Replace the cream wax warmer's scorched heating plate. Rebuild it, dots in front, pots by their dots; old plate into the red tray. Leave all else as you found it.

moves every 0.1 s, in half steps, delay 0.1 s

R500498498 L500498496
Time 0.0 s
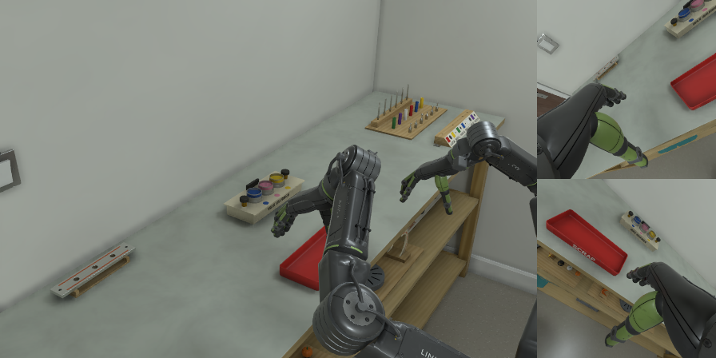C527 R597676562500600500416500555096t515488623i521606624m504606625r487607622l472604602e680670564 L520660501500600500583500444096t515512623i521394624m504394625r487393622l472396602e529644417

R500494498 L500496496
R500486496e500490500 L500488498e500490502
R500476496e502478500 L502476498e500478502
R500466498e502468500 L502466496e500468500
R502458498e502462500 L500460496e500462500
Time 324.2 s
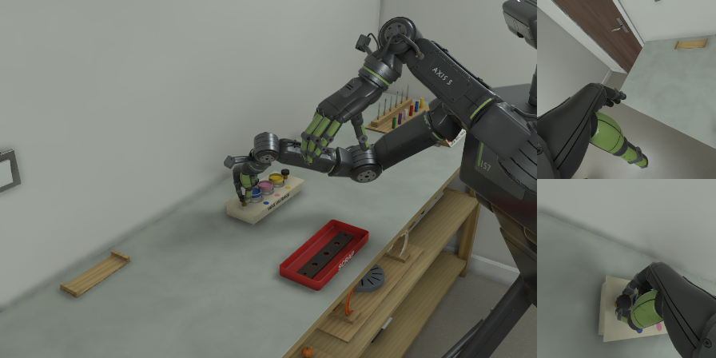C527 R481702614500600499457501590010t515530624i516565625m507544565r491540558l479540552e567673613 L530606490500600500595500533096t515512623i521394624m504394625r487393622l472396602e602590447

R504494500502566500500t500498500i500503500
R504496498502490500500t500498500i500503500
R504496500500428500500i500502500
R506498500500402500500t500498500m500500501r500500501l500499501e556544582
R504496498500394500500m500500504r500500502l500500502
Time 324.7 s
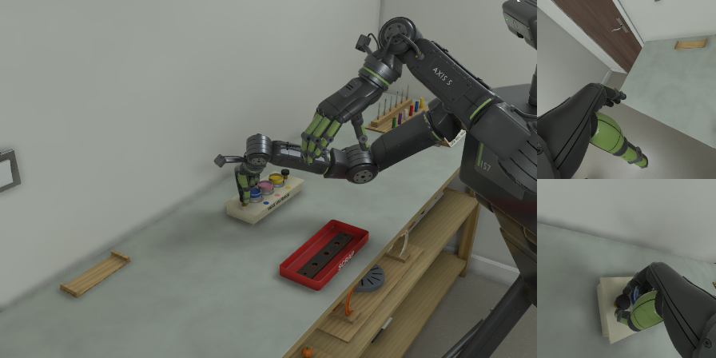C527 R481702614500600500460500592014t515527624i516569625m507544566r491540559l479540554e563670607 L530606490500600500595500533096t515512623i521394624m504394625r487393622l472396602e602590447

R502498496500392500500i499500500m500500504l500500502
R502498496500394500500t500499500m500500505r500500502l500500502
R502496496500394500500m500499503r500500502
R502494498498394500500t500501500i500498500m500500504r499500505l501499504
R502494500498396500500t501505499i501495499m500500502r499500503l501500503
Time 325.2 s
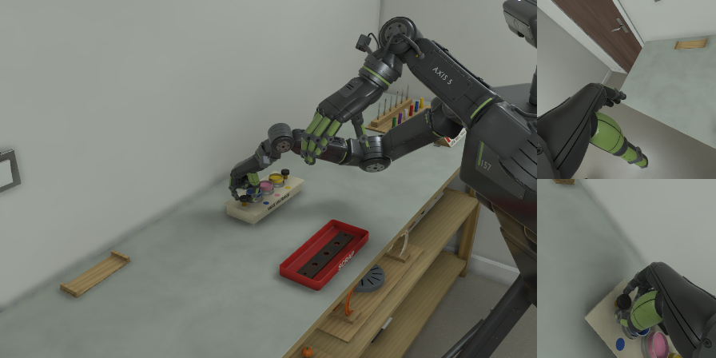C527 R481702614501600501401501516015t515525624i515569626m507543572r491540562l478539556e576673629 L530606490500600500595500533096t515512623i521394624m504394625r487393622l472396602e602590447

R502494500498412502500t500503500i500496500r500500503
R502494500498480502500t500504499i500495499r500500501
R502496498498554502500t501507499i501491498m500500498r500501498l500500498
R502498498498592502500t501511497i502488496m500500497r500500497
R502496498500604502500m500500497r500500497l501500497
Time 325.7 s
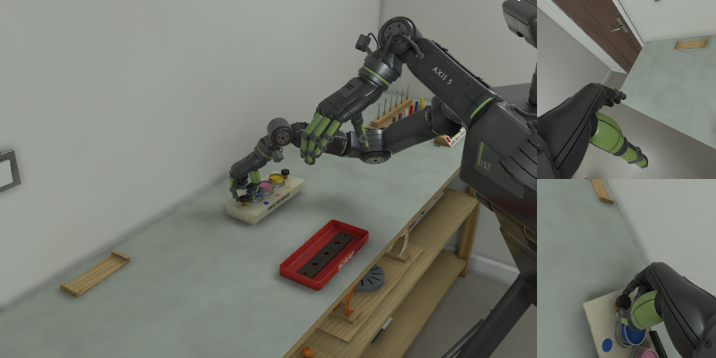C527 R481702614500600500400500498010t514529624i516566625m507543573r490540565l479539558e578670636 L530606490500600500595500533096t515512623i521394624m504394625r487393622l472396602e602590447

R500496500500608502500t502511497i501488497m500500497r500500497
R500496500500608502500m500500497r500500497l501501498
R502496500500608500500m500500497r500500497l500500498
R502496500500608500500t502510498i501490498l500500498
R502496500502602500500t501504499i501496499m499500500r500501500l500499500
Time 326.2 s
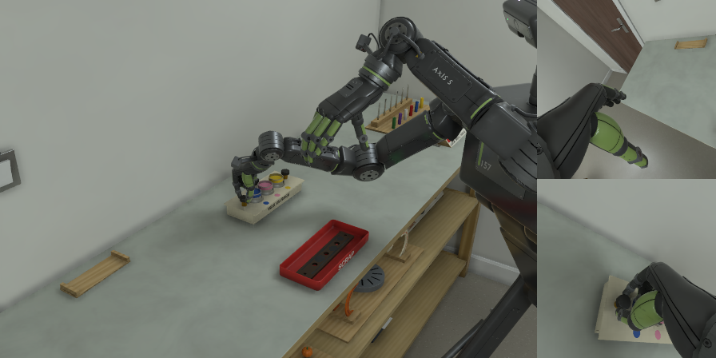C527 R481702614500600499445501583010t515529624i515565625m507543568r490540560l479540555e569674617 L530606490500600500595500533096t515512623i521394624m504394625r487393622l472396602e602590447

R504496500502598500500t500499500i500501500m500500502r500500502l500500501
R504496500502572500500t500498500i500502500
R504496498502532500500r500500501
R504496498500506500500
hold
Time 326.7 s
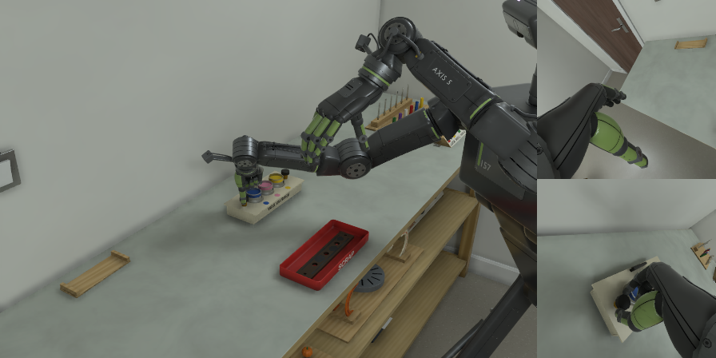C527 R481702614500600501504499600013t514527624i516567625m507543569r490540562l479540555e557663600 L530606490500600500595500533096t515512623i521394624m504394625r487393622l472396602e602590447

hold
R502498500500474500500
R502498500500436500500e538546553
R504498500500410500500
R506496498500398500500
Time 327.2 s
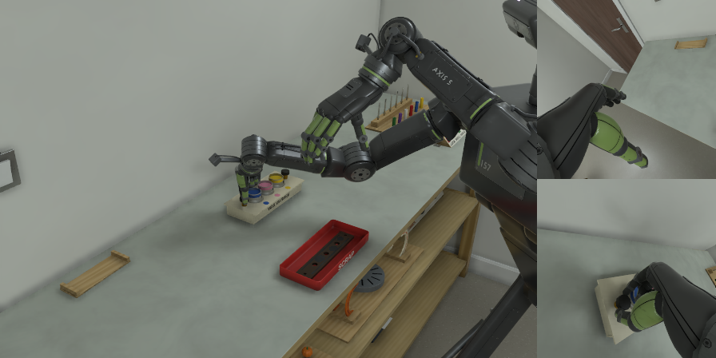C527 R481702614500600500472500596013t515527624i516567625m507543569r491540562l479540555e561668605 L530606490500600500595500533096t515512623i521394624m504394625r487393622l472396602e602590447

R504496498500394500500
R502496498500394500500
R502496496500394500500e540492583
R504496496500394500500
R504496498498396500500t501501500i500498499m499500505r500500504l500499504
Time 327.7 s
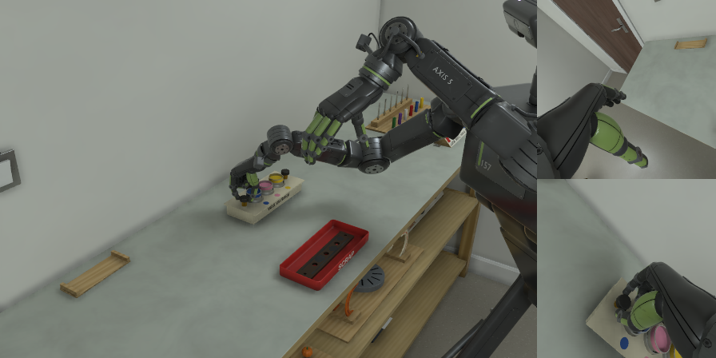C527 R481702614500600501404500529013t515527624i516568625m507543570r491540562l479540555e575674627 L530606490500600500595500533096t515512623i521394624m504394625r487393622l472396602e602590447

R504496500498400500500t501506499i500493498m499500503r500500503l500500503
R502496502498426500500t501510498i501489497m500501499r499501500l500501500
R500494500498500500500t501511497i502487497m500500497r500500497l501501497
R502494498498566502500i502488497m500500497r500500497
R502496498500596502500t500511497m500500497r500500497l501501498
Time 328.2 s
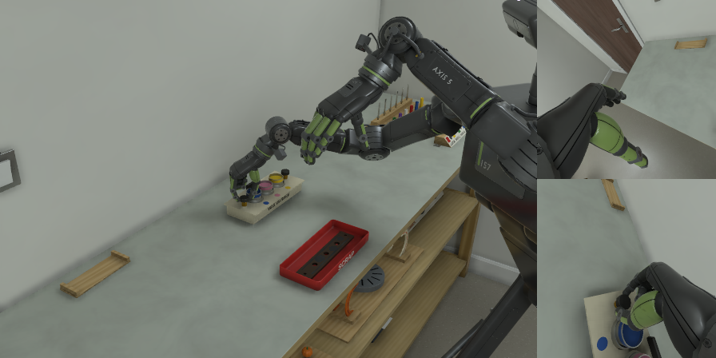C527 R481702614501600500401501484010t515529624i516565625m506543570r490540562l479540556e577668637 L530606491500600500595500533096t515512623i521394624m504394625r487393622l472396602e602590447

R502496500500606502500t502511497m500500497r500500497l500500498
R500496500500608502500m500500497l500500498
R500496500500608502500m500500497r500501497l500500498
R502496500500608500500
R502496500500606500500t502508498i501492498r500500499l500500499
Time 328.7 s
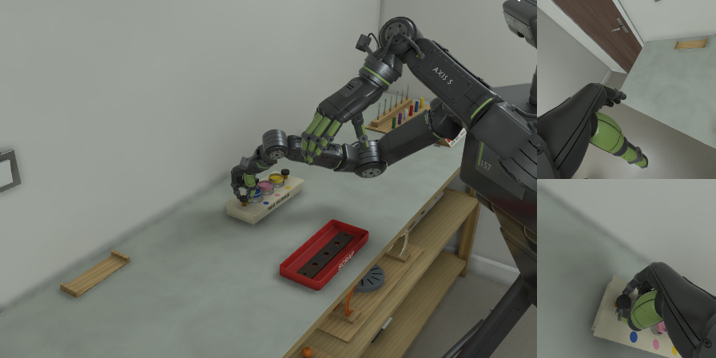C527 R481702614499600499432500573010t515529624i516565625m506543565r490541558l479540553e571674622 L530606490500600500595500533096t515512623i521394624m504394625r487393622l472396602e602590447

R502496500502602500500t500503499i500497499m500500501r500499501
R504496500502594500500t500499500i500501500l500500501
R504494500502532500500t500499500i500502500
R504496498502454498500
R506498500500410498500
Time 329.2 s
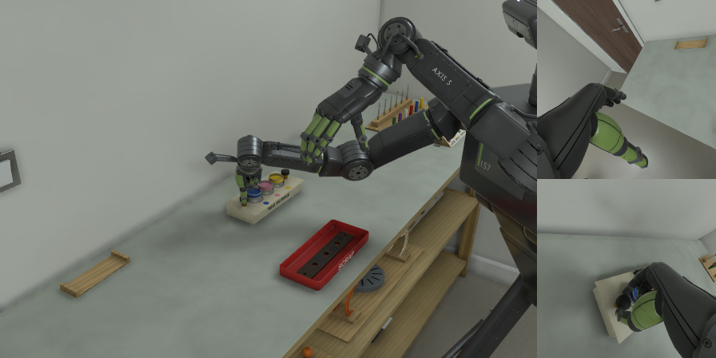C527 R480702614500600500486500599012t515528624i516567625m506543566r490540559l478540553e559665603 L530606490500600500595500533096t515512623i521394624m504394625r487393622l472396602e602590447

R506496500500396500500e558538586
R504496498500394500500i500499500
R502498496500394500500
R502498496498394500500
R502496496498392500500t500499500i499502500m500500503r500500502l500499502
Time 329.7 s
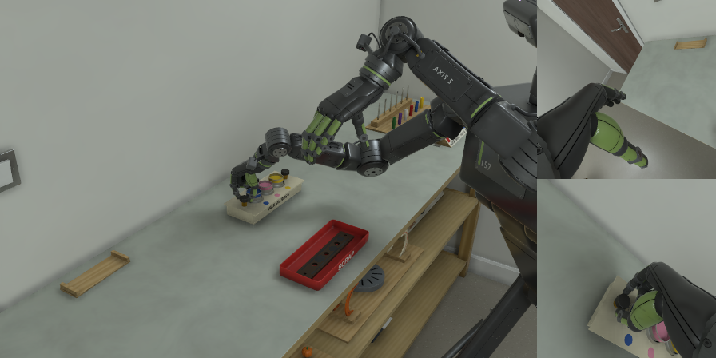C527 R481702614500600501410500544013t515528624i516568625m506543566r490540559l478541553e573674624 L530606491500600500595500533096t515512623i521394624m504394625r487393622l472396602e602590447

R502494498498396500500t501501500i500498500m500500508r500500507l501499506
R504496500498400500500t501506499i500493499m500500506r500500505l501499504
R502494500498440502500t501511497i501488497m500501500r499501500l500501500e494486510
R500494498498518502500t501510498m500500497r500500497l500500497e499520480
R500496496498578500500t500511498i502488497m500500497r500500497l501500498
